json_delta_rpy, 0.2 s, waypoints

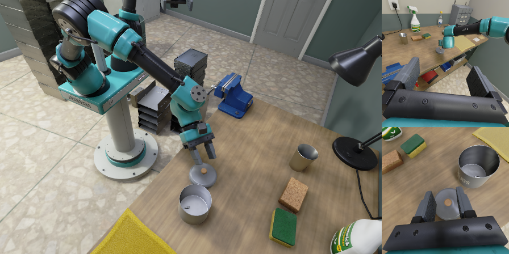R 777 -394 111, 66 -46 -59, -57 -82 0, 42. L 446 20 400, 61 -76 -22, -78 -63 3, 94. Camera 861 -778 665, -24 64 -73, 90 43 8

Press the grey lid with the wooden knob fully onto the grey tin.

{"right": {"position": {"x": -0.7, "y": 3.0, "z": -21.7}, "rotation": {"roll": -2.1, "pitch": -2.7, "yaw": 0.9}, "grip": 0.48}, "left": {"position": {"x": 0.0, "y": 0.0, "z": 0.1}}}
